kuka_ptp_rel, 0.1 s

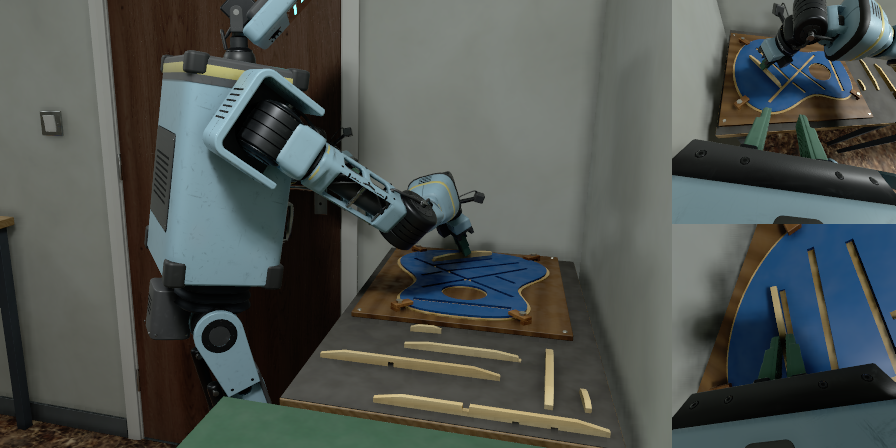R joints 62 9 -59 71 -150 73 57, 607 -39 903, 49 11 -87, -7 -98 -16, 8. L joints 23 32 -12 137 58 -80 172, 390 137 1060, 47 -66 -58, -82 -57 -1, 36. Torso joints 511. Base. Camera -332 -1340 1360, 39 89 -24, 92 -40 0

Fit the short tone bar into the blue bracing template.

R: PTP_REL {A1 0.03, A2 0.28, A3 -0.77, A4 -0.21, A5 0.63, A6 -0.14, A7 0.32}
R: GRIP(0.0)
L: PTP_REL {A1 -0.19, A2 0.00, A3 -0.01, A4 -0.10, A5 -0.01, A6 0.09, A7 -0.10}
